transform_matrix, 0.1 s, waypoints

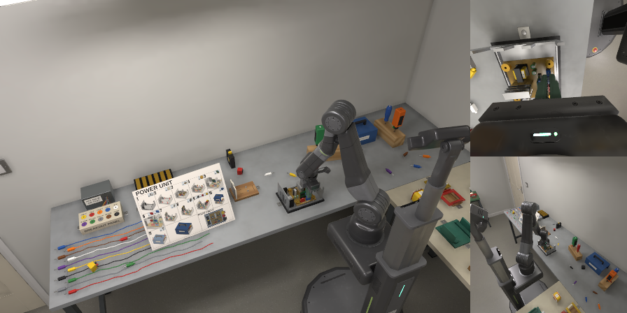R 354 126 55, 0 0 -100, -100 0 0, 4. Base. Camera -724 793 1470, 71 -20 -67, -34 -94 -8
matrix: -0.002 -1.000 -0.003 0.354 -1.000 0.002 -0.001 0.126 0.001 0.003 -1.000 0.055; gripper: 0.004
base: 0.000 0.000 0.000

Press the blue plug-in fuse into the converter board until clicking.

matrix: -0.001 -1.000 -0.001 0.354 -1.000 0.001 0.000 0.126 0.000 0.001 -1.000 0.051; gripper: 0.000
